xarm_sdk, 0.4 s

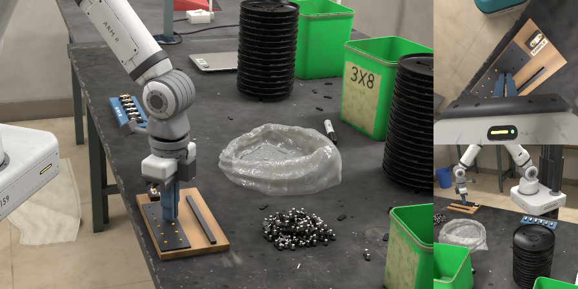R 549 -76 794, 1 0 -100, 15 99 0, 4. Camera 919 -1003 1385, -27 87 -42, 95 31 3
arm.set_servo_cartesian([549.2, -75.8, 793.5, 179.8, 0.7, 171.3])
arm.set_gripper_position(31)

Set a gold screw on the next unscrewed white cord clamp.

arm.set_servo_cartesian([543.5, -66.9, 819.7, 179.8, 0.7, 180.8])
arm.set_gripper_position(37)
